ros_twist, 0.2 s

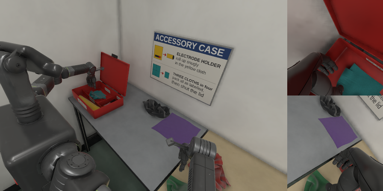R 398 -392 963, -17 0 -98, 89 43 -16, 50, tips 15 14 124, 21 79 126, 4 79 125, -12 80 122, -28 82 110. L 551 594 885, -8 -22 -97, -32 -92 24, 40, tips 15 -20 124, 21 -75 125, 4 -74 125, -13 -75 122, -27 -76 110. Base. Camera -5 -482 1559, 64 54 -55, 67 -74 5

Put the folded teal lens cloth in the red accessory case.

right_twist: {linear: {x: 0.000, y: 0.000, z: 0.000}, angular: {x: 0.00, y: 0.00, z: 0.00}}
right_gripper: {position: 0.050}
right_thumb: {thumb_x: 0.000, thumb_y: 0.000, thumb_z: 0.000}
right_index: {index_x: 0.000, index_y: 0.000, index_z: 0.000}
right_middle: {middle_x: 0.000, middle_y: 0.000, middle_z: 0.000}
right_ring: {ring_x: 0.000, ring_y: 0.000, ring_z: 0.000}
right_little: {little_x: 0.000, little_y: 0.000, little_z: 0.000}
left_twist: {linear: {x: 0.002, y: 0.000, z: 0.024}, angular: {x: 0.08, y: -0.01, z: 0.00}}
left_gripper: {position: 0.039}
left_thumb: {thumb_x: 0.000, thumb_y: 0.000, thumb_z: 0.000}
left_index: {index_x: 0.000, index_y: 0.000, index_z: 0.000}
left_middle: {middle_x: 0.000, middle_y: 0.000, middle_z: 0.000}
left_ring: {ring_x: 0.000, ring_y: 0.000, ring_z: 0.000}
left_little: {little_x: 0.000, little_y: 0.000, little_z: 0.000}
cmd_vel: {linear: {x: 0.000, y: 0.000}, angular: {z: 0.00}}
